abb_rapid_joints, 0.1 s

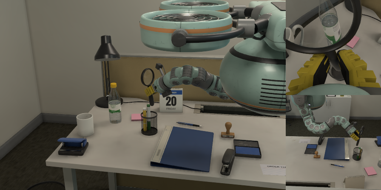R joints -96 6 25 28 14 -29 -132, 386 473 222, 44 69 -57, 84 -54 -1, 15. Torso joints 615. Camera -1103 185 775, 91 20 -35, 21 -98 -3
MoveAbsJ [-96.3,6.2,25.1,28.2,14.1,-28.9,-132.0], vmax, fine, tool0;
g_MoveTo 14.6;
Set_torso [614.5];

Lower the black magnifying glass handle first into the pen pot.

MoveAbsJ [-99.4,4.1,23.9,27.0,5.4,-25.7,-122.8], vmax, fine, tool0;
g_MoveTo 11.1;
